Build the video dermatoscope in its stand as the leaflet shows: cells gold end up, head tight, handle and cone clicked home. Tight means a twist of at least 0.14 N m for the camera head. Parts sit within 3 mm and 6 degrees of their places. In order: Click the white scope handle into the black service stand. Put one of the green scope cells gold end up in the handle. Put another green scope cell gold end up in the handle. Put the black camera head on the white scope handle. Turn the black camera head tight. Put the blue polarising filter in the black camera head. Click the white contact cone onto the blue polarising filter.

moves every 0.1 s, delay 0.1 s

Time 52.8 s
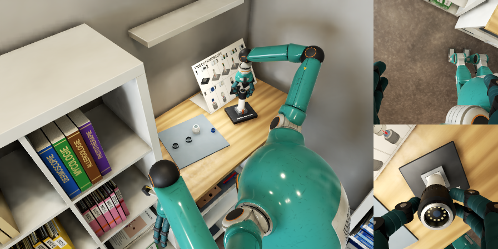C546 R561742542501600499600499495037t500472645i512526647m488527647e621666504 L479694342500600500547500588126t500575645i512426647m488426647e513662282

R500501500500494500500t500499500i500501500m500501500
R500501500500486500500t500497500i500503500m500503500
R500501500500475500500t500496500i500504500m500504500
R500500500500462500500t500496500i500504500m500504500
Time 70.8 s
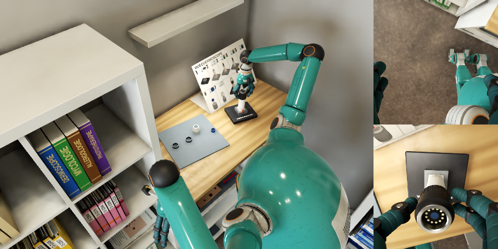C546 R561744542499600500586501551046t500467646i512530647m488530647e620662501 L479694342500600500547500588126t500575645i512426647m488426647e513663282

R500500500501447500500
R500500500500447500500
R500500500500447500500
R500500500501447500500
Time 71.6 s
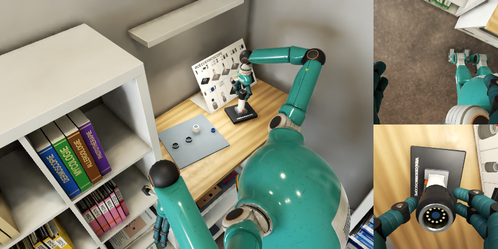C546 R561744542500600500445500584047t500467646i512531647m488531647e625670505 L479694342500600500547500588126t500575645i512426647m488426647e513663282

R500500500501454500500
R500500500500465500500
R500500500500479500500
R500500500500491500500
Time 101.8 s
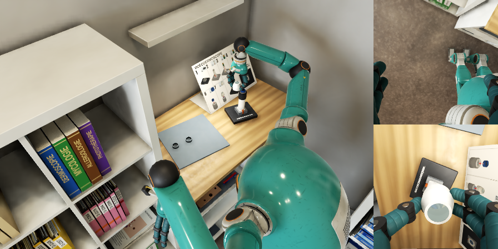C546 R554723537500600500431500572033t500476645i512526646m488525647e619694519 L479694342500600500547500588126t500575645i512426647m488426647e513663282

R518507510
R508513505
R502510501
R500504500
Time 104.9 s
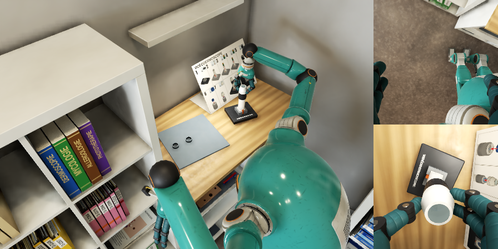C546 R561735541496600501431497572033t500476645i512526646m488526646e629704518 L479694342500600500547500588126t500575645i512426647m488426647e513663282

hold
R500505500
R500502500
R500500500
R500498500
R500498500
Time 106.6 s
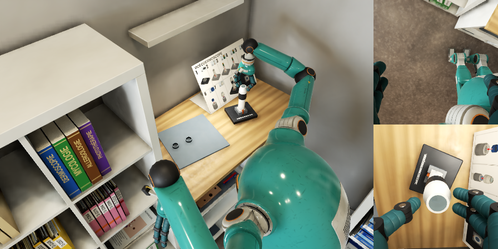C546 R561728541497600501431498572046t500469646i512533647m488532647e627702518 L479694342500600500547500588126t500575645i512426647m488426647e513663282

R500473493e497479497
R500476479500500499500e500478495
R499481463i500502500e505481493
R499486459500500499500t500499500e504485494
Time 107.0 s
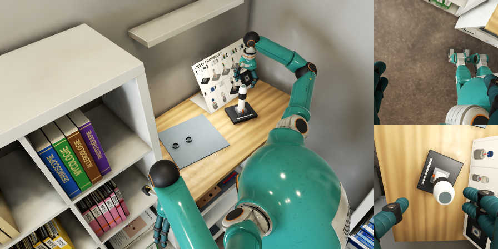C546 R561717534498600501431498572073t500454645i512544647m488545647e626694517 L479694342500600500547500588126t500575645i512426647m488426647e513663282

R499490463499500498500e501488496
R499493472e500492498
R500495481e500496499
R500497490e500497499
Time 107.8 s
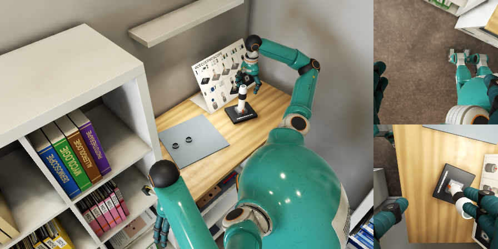C546 R561712517500600500431500572074t500454645i512545647m488545647e627688515 L479694342500600500547500588126t500575645i512426647m488426647e513663282

hold
hold
hold
hold
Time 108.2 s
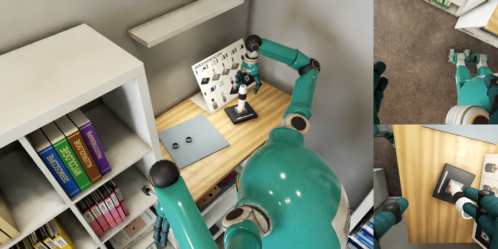C546 R561712517500600500431500572074t500454645i512545647m488545647e627688515 L479694342500600500547500588126t500575645i512426647m488426647e513663282

hold
hold
hold
hold
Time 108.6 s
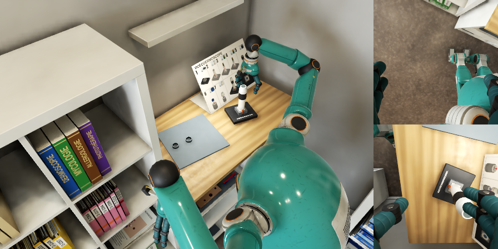C546 R561712517500600500431500572074t500454645i512545647m488545647e627688515 L479694342500600500547500588126t500575645i512426647m488426647e513663282

done
